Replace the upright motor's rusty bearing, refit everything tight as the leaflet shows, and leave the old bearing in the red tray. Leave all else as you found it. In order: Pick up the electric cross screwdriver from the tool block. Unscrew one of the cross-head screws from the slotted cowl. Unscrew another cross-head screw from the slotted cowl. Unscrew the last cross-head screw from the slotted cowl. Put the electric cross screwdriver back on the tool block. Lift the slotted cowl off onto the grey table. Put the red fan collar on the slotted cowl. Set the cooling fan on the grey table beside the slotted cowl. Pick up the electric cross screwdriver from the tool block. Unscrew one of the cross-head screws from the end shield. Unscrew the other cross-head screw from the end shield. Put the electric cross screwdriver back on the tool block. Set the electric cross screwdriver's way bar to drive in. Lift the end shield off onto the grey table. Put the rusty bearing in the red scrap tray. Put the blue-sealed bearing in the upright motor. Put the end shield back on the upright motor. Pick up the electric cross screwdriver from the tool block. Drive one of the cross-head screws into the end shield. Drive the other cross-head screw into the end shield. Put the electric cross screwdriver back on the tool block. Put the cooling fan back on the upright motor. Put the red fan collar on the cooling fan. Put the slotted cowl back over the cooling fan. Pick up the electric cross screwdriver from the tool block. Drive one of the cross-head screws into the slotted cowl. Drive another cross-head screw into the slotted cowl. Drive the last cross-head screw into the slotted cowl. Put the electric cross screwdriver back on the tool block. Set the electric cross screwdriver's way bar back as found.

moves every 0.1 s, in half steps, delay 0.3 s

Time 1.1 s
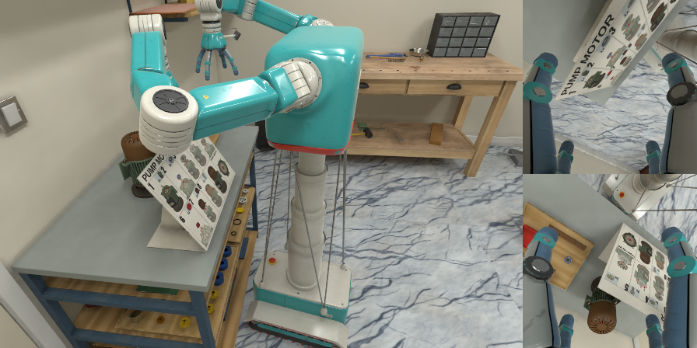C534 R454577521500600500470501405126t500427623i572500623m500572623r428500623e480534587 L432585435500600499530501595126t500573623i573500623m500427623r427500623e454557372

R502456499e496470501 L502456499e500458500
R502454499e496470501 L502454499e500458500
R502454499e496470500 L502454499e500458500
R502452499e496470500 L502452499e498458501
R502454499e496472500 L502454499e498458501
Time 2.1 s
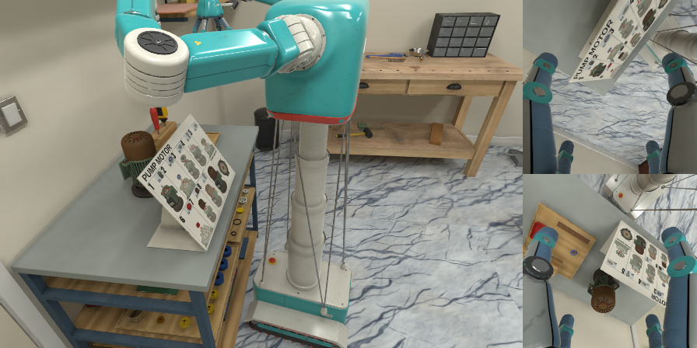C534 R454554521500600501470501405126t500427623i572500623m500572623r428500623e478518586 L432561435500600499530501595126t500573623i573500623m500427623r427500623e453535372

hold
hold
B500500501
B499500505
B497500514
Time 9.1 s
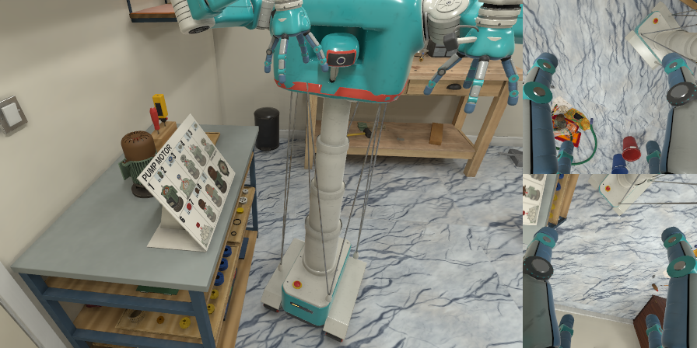C534 R513554432514599500588487454126t500427623i572500623m500572623r428500623e451526471 L599560398501600500411501546126t500573623i573500623m500427623r427500623e665532409

R436522490495510476500e463574539
R429526492493510477500e463574548
R420530498492514479500e463574556
R412536505492516479500e466576564
R402542511493518481500e470578573 L501496504
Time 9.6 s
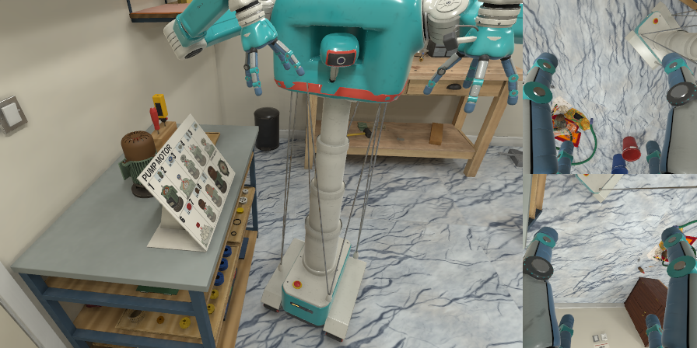C534 R499559429536593495579467449126t500427623i572500623m500572623r428500623e441544479 L599560398501600500411501546126t500573623i573500623m500427623r427500623e665533409

R396548518494522485500e473572581
R391554528494524489500e477568588
R385558541493524492500e482564594
R384560554494526496500e486558599
R382562566497528499500e492550603
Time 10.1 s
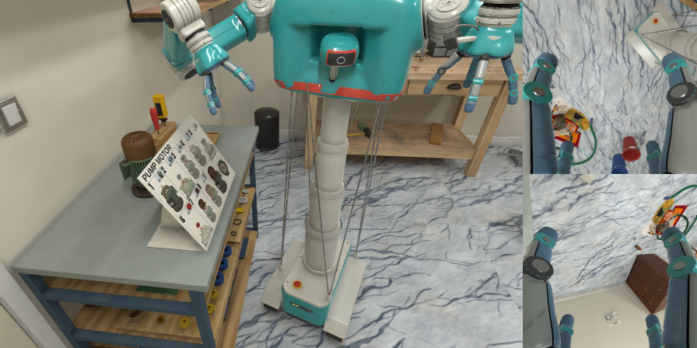C534 R473571431549585481562450439126t500427623i572500623m500572623r428500623e433564498 L599560398501600500411501546126t500573623i573500623m500427623r427500623e665532409

R384562578499526503500e497542606
R386560588500526506500e501534606
R390556599502526512500e504526607
R396550610505524513500e508514606
R402544616507522514500e511506605
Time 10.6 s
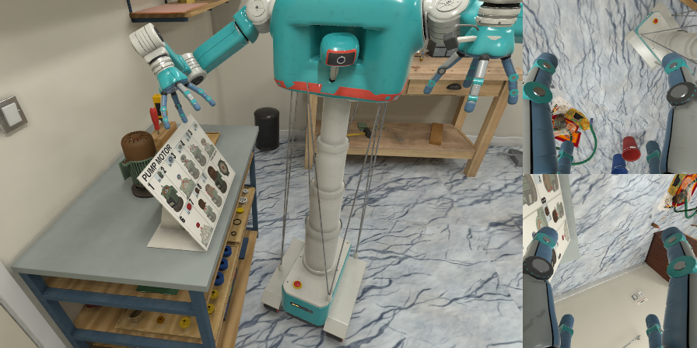C534 R441588448545583466545446428126t500427623i572500623m500572623r428500623e430579525 L599560398501600500411501546126t500573623i573500623m500427623r427500623e665532409

R408536620509522518500e514498599
R419526620511518519500e515492592
R429518618511516519500e517486585
R436510614511514519500e517482579
R445502610513512518500
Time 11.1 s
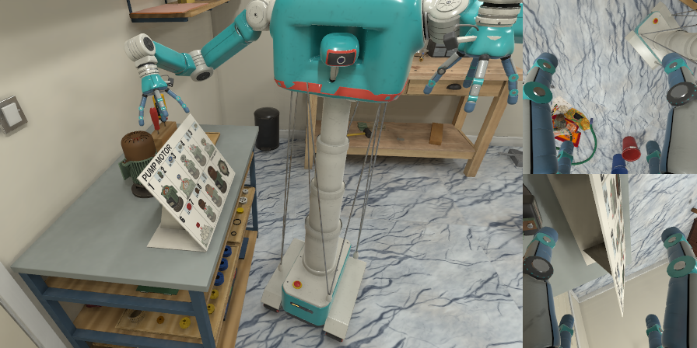C534 R413601479525589463534456417126t500427623i572500623m500572623r428500623e432582554 L599560398501600500411501546126t500573623i573500623m500427623r427500623e665532409

R452496606515510518500
R459492595515508516500
R465490584514506514500
R470486575514504514500
R475484565511504513500
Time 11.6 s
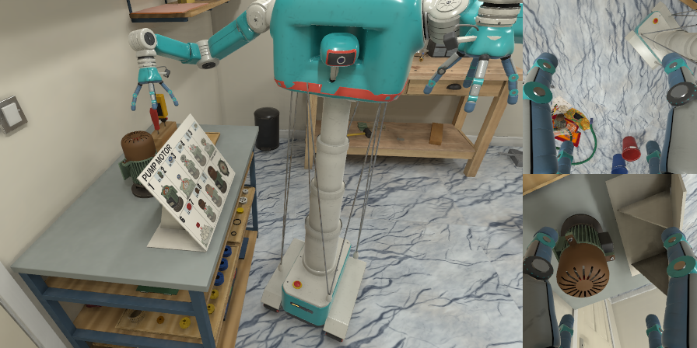C534 R397603509506596472531472409126t500427623i572500623m500572623r428500623e437577575 L599560398501600500411501546126t500573623i573500623m500427623r427500623e665532409

R482484554510504509500
R486486542507502508500
R489490532507500506500
R493492522504500505500
hold
